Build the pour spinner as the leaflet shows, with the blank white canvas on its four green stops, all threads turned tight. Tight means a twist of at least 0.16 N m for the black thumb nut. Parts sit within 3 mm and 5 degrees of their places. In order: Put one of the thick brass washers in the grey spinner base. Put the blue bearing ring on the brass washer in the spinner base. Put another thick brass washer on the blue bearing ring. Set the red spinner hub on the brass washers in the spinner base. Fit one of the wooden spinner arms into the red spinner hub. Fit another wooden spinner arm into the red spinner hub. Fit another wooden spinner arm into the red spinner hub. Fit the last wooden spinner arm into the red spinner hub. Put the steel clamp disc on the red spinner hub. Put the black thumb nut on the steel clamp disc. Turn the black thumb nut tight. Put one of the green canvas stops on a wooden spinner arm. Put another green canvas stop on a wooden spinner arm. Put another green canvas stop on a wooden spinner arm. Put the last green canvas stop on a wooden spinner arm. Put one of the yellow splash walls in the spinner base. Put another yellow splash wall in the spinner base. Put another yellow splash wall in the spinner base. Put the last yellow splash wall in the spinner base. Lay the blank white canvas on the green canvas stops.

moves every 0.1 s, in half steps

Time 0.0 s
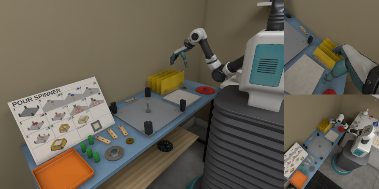C526 R560579532500600500422500563096t515488623i521606624m504606625r487607622l472604602e628592513

R500496497
R500492497
R501478496e504482501
R501462496e507464498
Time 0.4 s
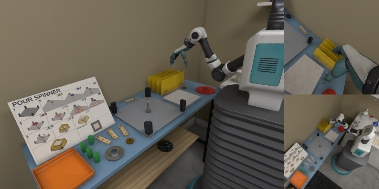C526 R560576532500600500422500563096t515488623i521606624m504606625r487607622l472604602e627590513

R501446496502500501500e505450496
R501444496e503448500
R500448497e503452500
R498454499e504454498
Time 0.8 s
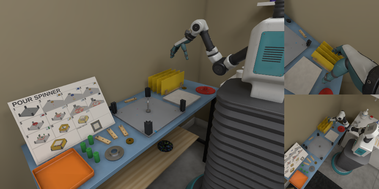C526 R560566532500600500422500563096t515488623i521606624m504606625r487607622l472604602e627579512

R500460497e507458498
R500458497e507458498
R500460497e507458498
R500464497e510460497
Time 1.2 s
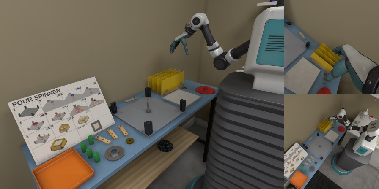C526 R560557532500600500422500563096t515488623i521606624m504606625r487607622l472604602e627571511

R501476496e511470495
hold
hold
hold
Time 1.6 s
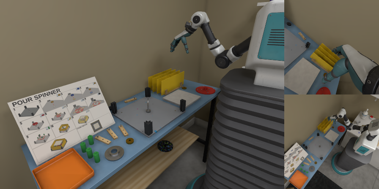C526 R560555532500600500422500563096t515488623i521606624m504606625r487607622l472604602e629567510

R500494497500500500500
hold
hold
R498494496499500502500
R495496494498500503500
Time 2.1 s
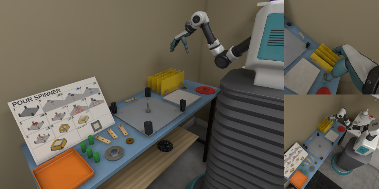C526 R560555532499600499422500563096t515488623i521606624m504606625r487607622l472604602e628567511

R490498490495500506500
R483500485493500510500
R479500482489502515500
R474500478487502518500
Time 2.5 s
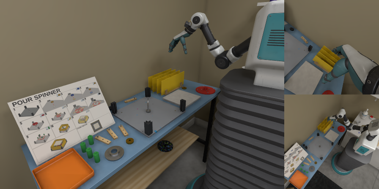C526 R556556530493600494423498563096t515488623i521606624m504606625r487607622l472604602e629568510

R470500473485502521500
R468498469480504525500
R465496467474504528500
R462494465469504529500
